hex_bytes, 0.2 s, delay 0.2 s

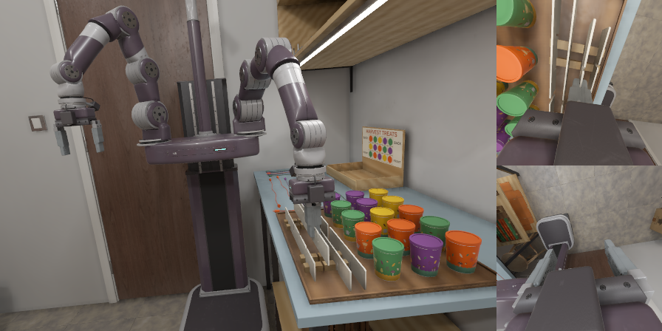R -517 65 780, 0 100 0, -100 0 -5, 94. L 131 280 559, 0 100 -8, -100 0 -4, 2. Base. Camera 347, -2 20 98, 100 8 0

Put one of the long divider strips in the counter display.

80080080080080080000089863F78F8667EE80AFFD800800800
